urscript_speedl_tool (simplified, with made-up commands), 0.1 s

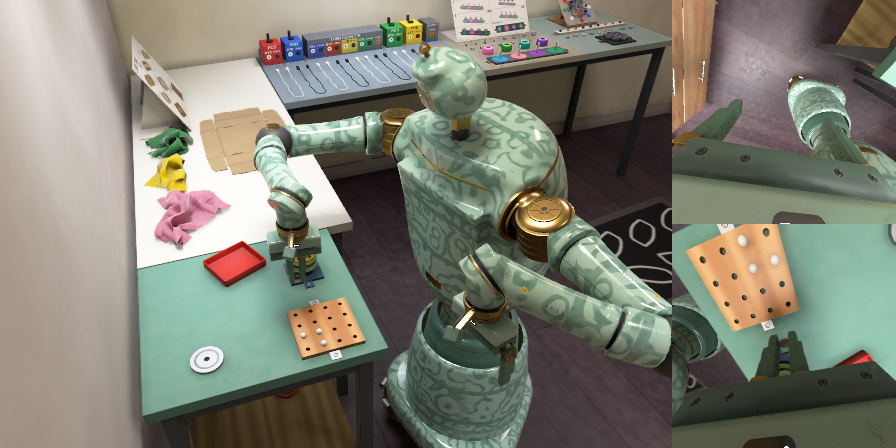R -119 822 930, -1 100 -1, -98 -1 -22, 13. L 232 788 662, 7 100 5, -50 0 87, 110. Base. Camera 924, -2 59 81, 100 4 0

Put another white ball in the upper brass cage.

right: speedl(in_tool([-0.165, -0.051, -0.005, -0.03, -0.01, -0.64]), a=5)
right: rq_move(230)
left: speedl(in_tool([0.000, 0.000, 0.000, 0.00, 0.00, 0.00]), a=5)
left: rq_move(0)
set_base([0.000, 0.000, 0.00])
